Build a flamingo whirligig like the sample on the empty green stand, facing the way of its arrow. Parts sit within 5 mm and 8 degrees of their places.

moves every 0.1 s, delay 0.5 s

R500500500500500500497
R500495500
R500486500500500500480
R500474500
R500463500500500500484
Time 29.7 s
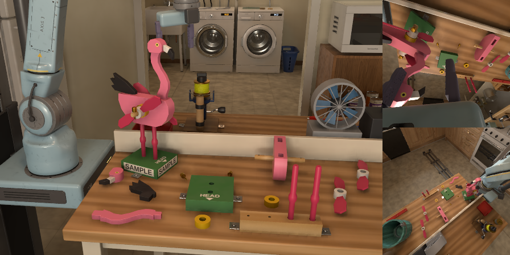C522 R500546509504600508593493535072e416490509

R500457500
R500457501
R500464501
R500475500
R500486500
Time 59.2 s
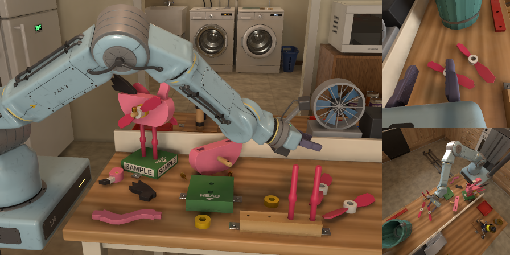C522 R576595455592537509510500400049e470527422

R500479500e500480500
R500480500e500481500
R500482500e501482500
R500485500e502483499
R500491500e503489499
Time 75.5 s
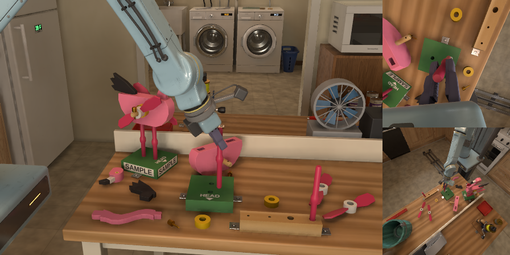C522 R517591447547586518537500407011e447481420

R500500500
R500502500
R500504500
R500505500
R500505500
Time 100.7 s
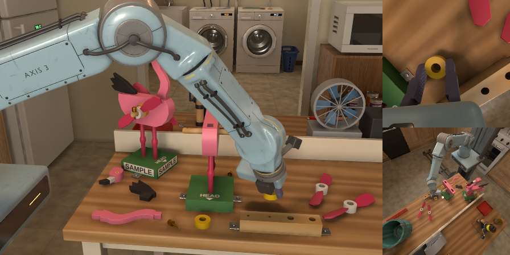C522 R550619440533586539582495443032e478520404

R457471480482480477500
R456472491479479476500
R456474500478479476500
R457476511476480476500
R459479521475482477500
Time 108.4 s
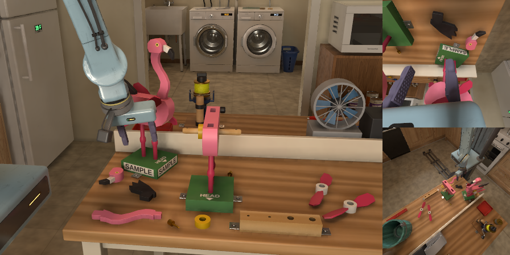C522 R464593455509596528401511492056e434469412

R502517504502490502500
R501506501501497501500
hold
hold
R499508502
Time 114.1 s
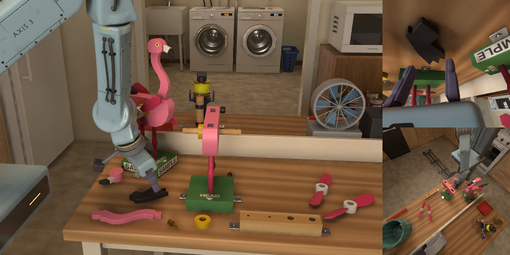C522 R473619463530593519456496590052e457494426

R499495493516534506500
R500496494517534506500
R501497494517534506500
R501498494517533507500
R501500494517533507500e513517476
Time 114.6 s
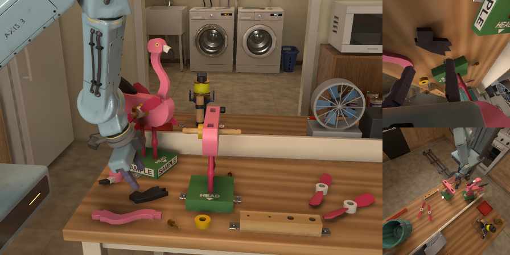C522 R470611458536591522518470594055e460491411

R502501494518533507500
R503502496518532507500
R503503496519532508500
R504505496519531508500e513527477
R505507496520532508500e514532476
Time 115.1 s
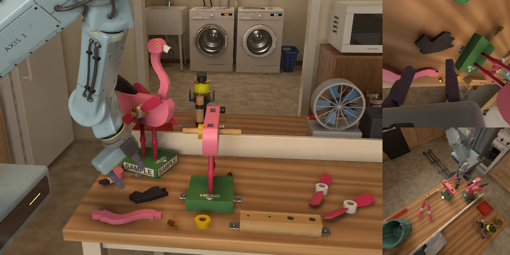C522 R470608455541588526571452551055e465496398

R506508498520532508500e514534478
R506509499520531508500e513536478
R508512499520530508500
R508514500519528508500
R507513501516523507500
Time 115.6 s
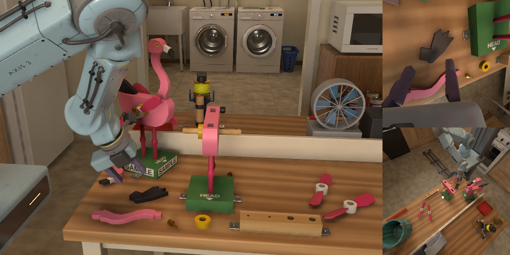C522 R472610452546584529589457483055e472508386

R506511501512517505500
R504506501507509503500
hold
R499500500
hold
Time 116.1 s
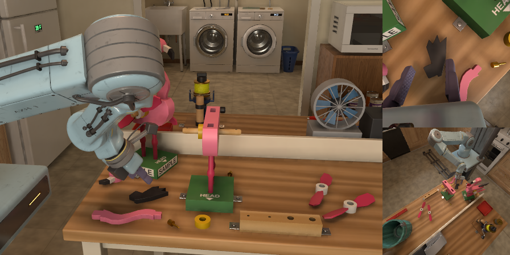C522 R475616452551580532566488426055e479528375

hold
hold
R505506503500501500500
R509513505500502500500e504515502
R510515506
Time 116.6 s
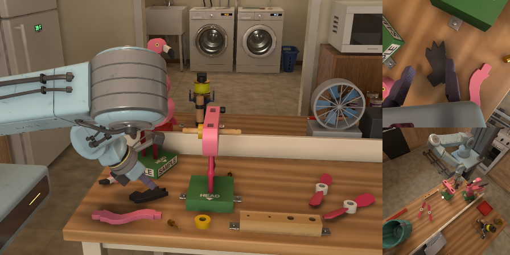C522 R477618452552579533554500416055e480535372

R509513505
R507511504
R506509504500500500490
R503506505
R501504505
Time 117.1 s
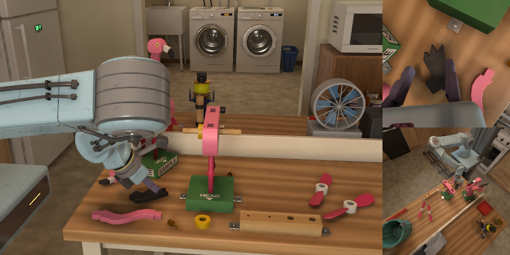C522 R479622453552579532552500415055e481539373

R500502503
hold
hold
R500500500500500500483
hold
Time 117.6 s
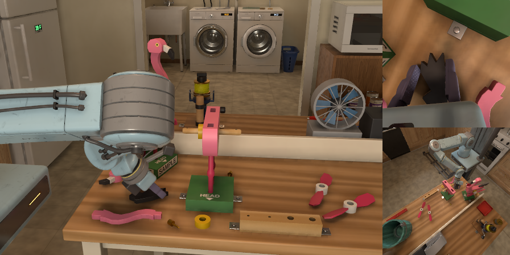C522 R482627456552579532552500415045e482544375

hold
hold
hold
hold
R500489500
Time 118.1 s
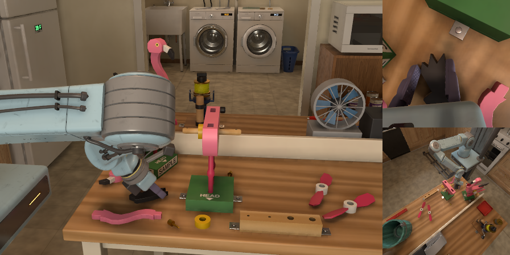C522 R482627456552579532552500415042e482544376

R499478499
R494467497e493468498
R489459495e490460495
R486451494e485450495
R485448493e479444496
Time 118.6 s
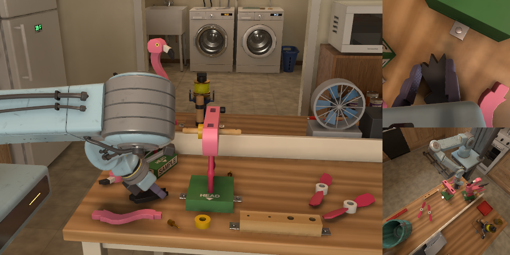C522 R482627456552579532552500415041e482544376

R486447493e473441494
R487446494e468441491
R490445496e462443490
R493445498e457446489
R497445501500500498500e456452488
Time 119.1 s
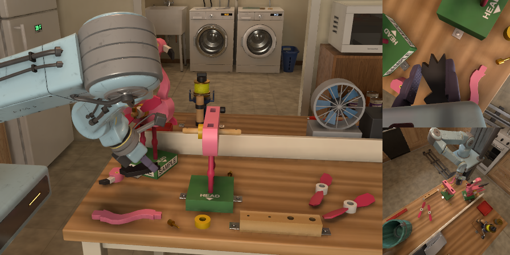C522 R478605454553579532552500415041e477525374

R501443503500498495500e456459489
R508445506499492486500e465471490
R515448510498486475500e477483491
R520455513496485468500e491494497
R524464514495486466500e504503502
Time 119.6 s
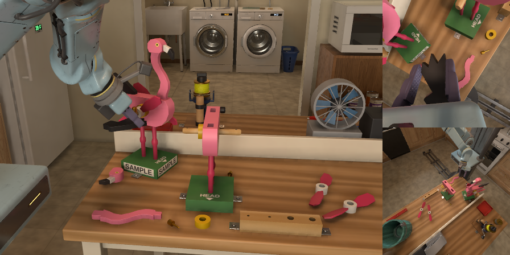C522 R472575452553579532552500415041e459493369

R527474516493488465500e516510509
R529482517492490463500e526517516
R532491519492492463500e535525522
R535499521491494463500e542533526
R538510522491497464500e546544531
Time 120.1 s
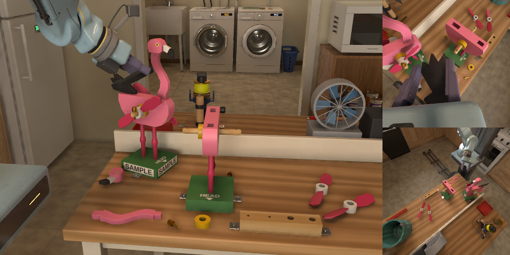C522 R478548457572556541562473427041e442479364

R539519522491500466500e545551533
R538527522492502470500
R533530519494503476500
R525528515495502484500
R518522510497502490500
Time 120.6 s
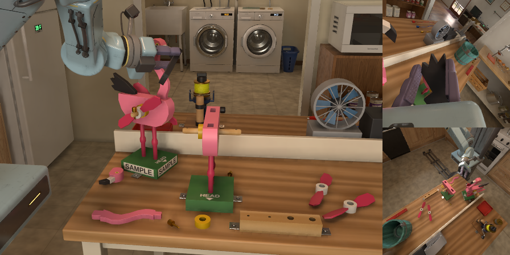C522 R496541466587508548537426444041e457490373

R509512505499501495500
hold
hold
R500501500
hold
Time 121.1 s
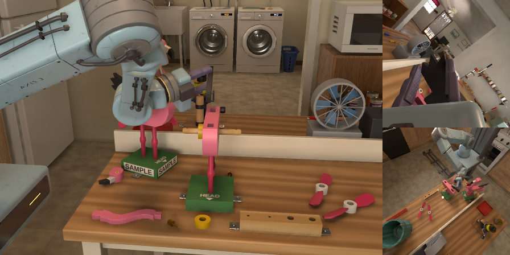C522 R513555476585474546498411454041e476515389

hold
R500501500
hold
hold
hold
